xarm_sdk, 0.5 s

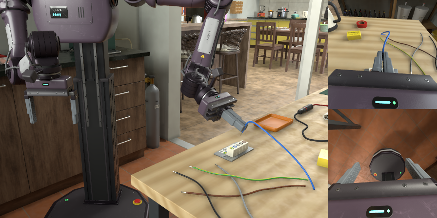R 442 37 921, 0 0 -100, 0 -100 0, 110. L 441 563 907, 68 63 -38, 67 -74 -3, 3. Camera 1215 382 1222, -94 -4 -33, -4 100 0
right.set_servo_cartesian([442.3, 37.4, 920.7, 179.9, 0.1, 0.0])
right.set_gripper_position(850)
left.set_servo_cartesian([441.2, 563.4, 906.9, -176.2, -67.7, 38.4])
left.set_gripper_position(22)

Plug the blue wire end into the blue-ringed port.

right.set_servo_cartesian([442.4, 37.2, 920.5, 179.9, 0.1, 0.0])
left.set_servo_cartesian([441.1, 539.3, 886.5, -178.2, -85.2, 43.2])
left.set_gripper_position(0)
